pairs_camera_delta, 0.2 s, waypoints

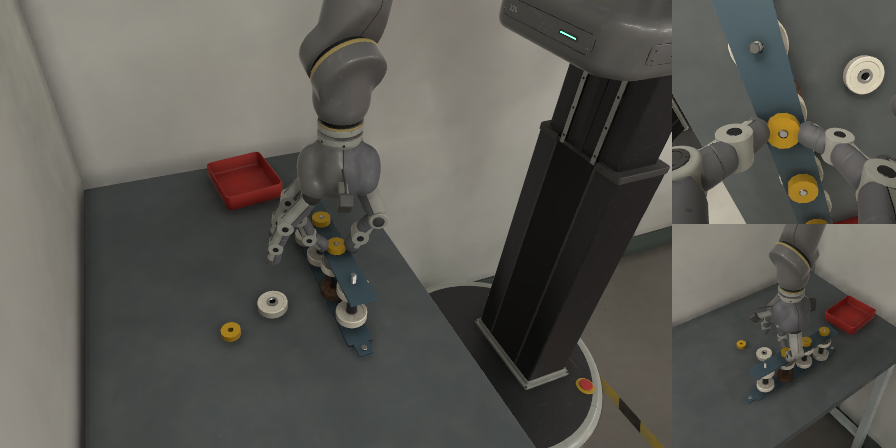R 0 24 775, -3 77 63, -100 0 -4, 21, tips 0 -24 175, 30 93 176, 0 21 177, -30 94 177. Base. Camera 629, 2 -77 -63

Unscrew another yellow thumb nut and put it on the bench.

position x=+0 y=-1 z=+0 rotation rx=+0.6 ry=-19.7 rz=-16.2 grip=-15 thumb thumb_x=+0 thumb_y=+13 thumb_z=-4 index index_x=+0 index_y=+1 index_z=+0 middle middle_x=+0 middle_y=-19 middle_z=-7 ring ring_x=+0 ring_y=+0 ring_z=+0 | base forward=+0 left=+0 turn_left=+0.0
